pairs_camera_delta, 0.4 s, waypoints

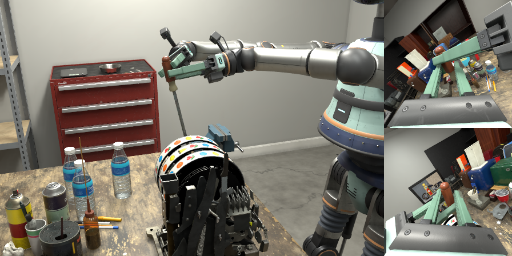R -62 -155 1032, -17 37 -91, -78 51 36, 31. L -54 -138 1038, -94 24 -25, -22 16 96, 30. Camera 1540, -2 -94 -35

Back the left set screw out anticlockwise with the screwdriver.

R: position x=+3 y=+2 z=-1 rotation rx=-0.2 ry=-0.4 rz=-1.0 grip=+11 | L: position x=-2 y=+1 z=-4 rotation rx=-0.9 ry=-0.1 rz=+0.1 grip=-30
